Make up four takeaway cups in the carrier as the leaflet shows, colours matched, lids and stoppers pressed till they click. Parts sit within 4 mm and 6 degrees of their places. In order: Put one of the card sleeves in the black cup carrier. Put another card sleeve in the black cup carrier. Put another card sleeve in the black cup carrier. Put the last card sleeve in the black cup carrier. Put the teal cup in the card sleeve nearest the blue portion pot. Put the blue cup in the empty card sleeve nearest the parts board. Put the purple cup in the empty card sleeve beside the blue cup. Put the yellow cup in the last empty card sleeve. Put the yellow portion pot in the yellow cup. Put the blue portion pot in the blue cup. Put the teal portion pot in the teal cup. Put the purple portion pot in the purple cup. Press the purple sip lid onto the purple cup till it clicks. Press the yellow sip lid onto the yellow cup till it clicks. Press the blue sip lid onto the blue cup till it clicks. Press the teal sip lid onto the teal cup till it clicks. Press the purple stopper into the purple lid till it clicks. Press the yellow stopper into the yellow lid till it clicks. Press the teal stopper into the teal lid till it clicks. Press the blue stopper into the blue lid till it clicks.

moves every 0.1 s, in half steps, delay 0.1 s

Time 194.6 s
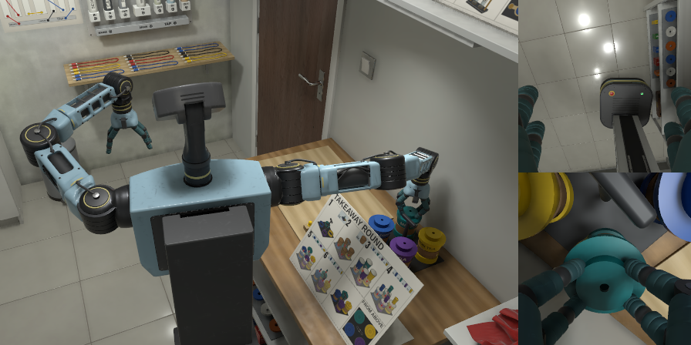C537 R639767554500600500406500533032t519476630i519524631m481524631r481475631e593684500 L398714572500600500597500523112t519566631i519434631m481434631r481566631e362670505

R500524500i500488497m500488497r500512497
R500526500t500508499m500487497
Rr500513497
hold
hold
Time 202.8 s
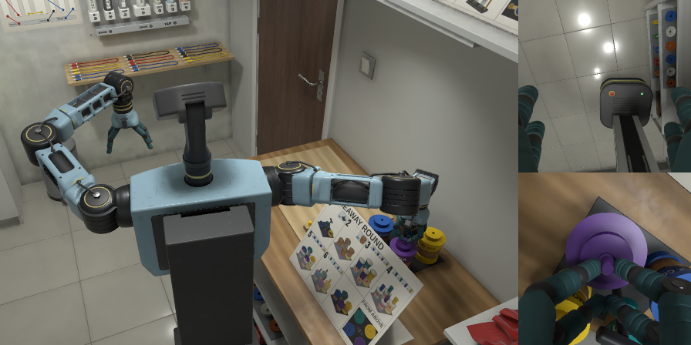C537 R628762519500600500415500553008t518491632i519515631m481506630r481494630e589673463 L398714572500600500597500523112t519566631i519434631m481434631r481566631e362670505

R501500498t500513494i500479490m500484492r500516492
Rt500521488i500468481m500474483r500526483
Rt500525485i500463476m500469477r500531477
R499502497i500463476m500469477
R499506497e501510498
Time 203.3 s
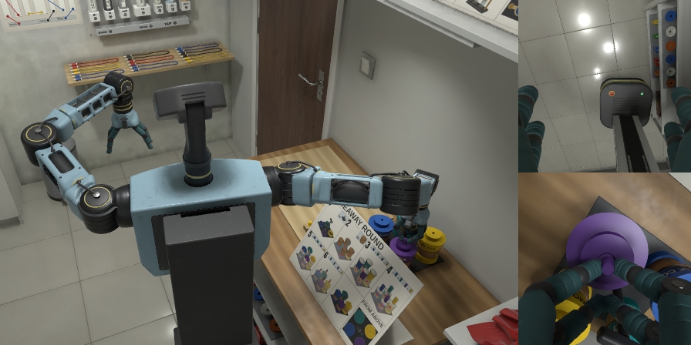C537 R628763519500600500415500553006t518492631i519514631m481505630r481495630e589673463 L398714572500600500597500523112t519566631i519434631m481434631r481566631e362670505

R498510499
R498514499
R499518497
R499520497
R501520498
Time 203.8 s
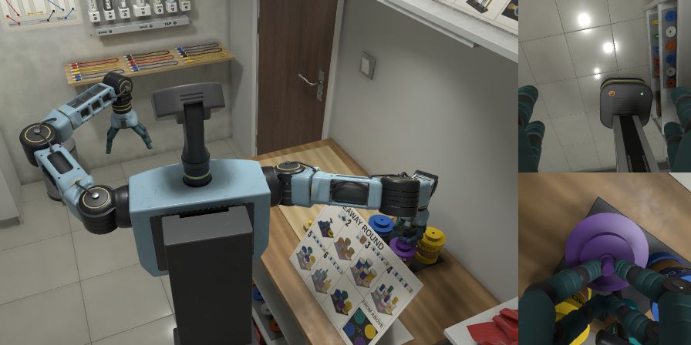C537 R628764519500600499415500553005t518492631i519514631m481505630r481495630e590674463 L397714572500600500597500523112t519566631i519434631m481434631r481566631e362670505

R501510498
R501502498
R501502498503500499500
hold
hold
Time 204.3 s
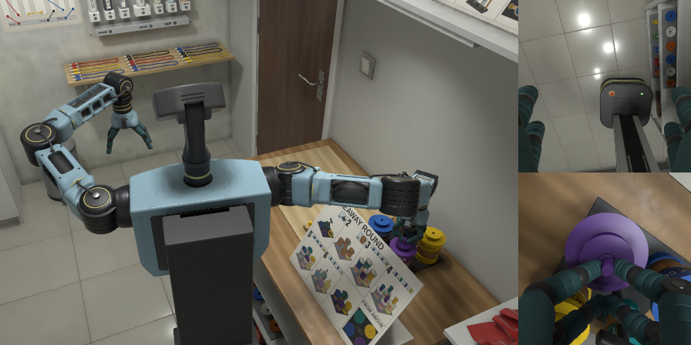C537 R628763519500600500415500553006t518492631i519513631m481505630r481495630e589674463 L398714572500600500597500523112t519566631i519434631m481434631r481566631e362670505

hold
R501502498t500523487i500467480m500472480r500528480
R501500498t500518491i500474487m500479487r500521487
R501496498t500514494i500479491m500484491r500516491
R499492497t500512495i500482493m500487493r500513493
R499492497t500510496i500485494m500489495r500510495
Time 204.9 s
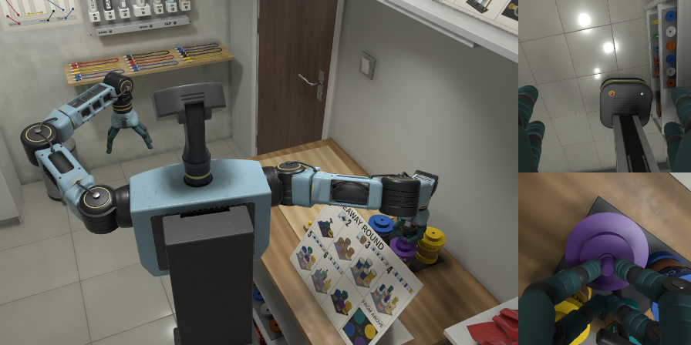C537 R628763519500600500415500553006t518491631i519514631m481505630r481495630e589674463 L398714572500600500597500523112t519566631i519434631m481434631r481566631e362670505

Rt500509496i500486495m500491496r500509496
Rt500508497i500488496m500493497r500507497
Ri500489496m500493497
Rt500507497i500489496m500494497r500506497
Ri500490497m500495498r500505498
R496498499
R494498498t500506498i500491497
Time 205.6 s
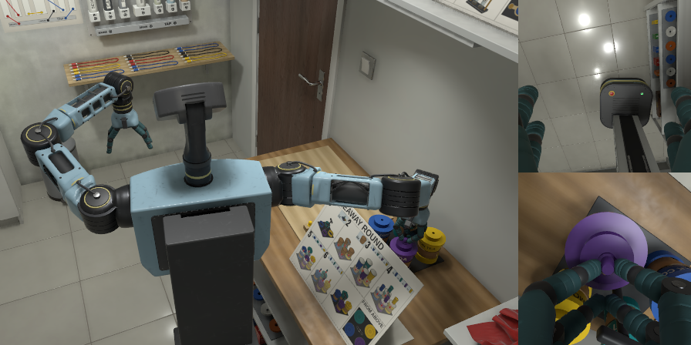C537 R628762519500600500415500553008t518491631i519515631m481506630r481494630e589673462 L398714572500600500597500523112t519566631i519434631m481434631r481566631e362670505

R494500498m500495498r500505498
R496502499
hold
Rm500496498
R499500497r500504498
